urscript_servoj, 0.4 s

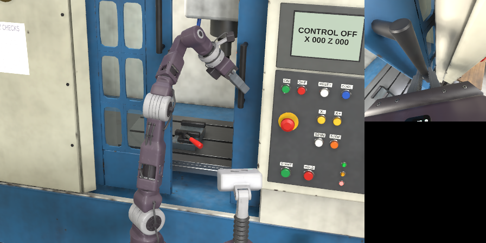R joints -2 5 41 59 -34 85 41, 508 99 1420, 68 -7 -73, -10 -99 0, 20. Camera -575 -1358 2116, 46 78 -41, 86 -51 1
servoj([-0.0323, 0.0950, 0.7199, 1.0321, -0.5922, 1.4845, 0.7163])
rq_move(209)

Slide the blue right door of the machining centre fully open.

servoj([-0.0600, 0.1799, 0.6898, 0.9596, -0.7190, 1.5286, 0.8054])
rq_move(254)
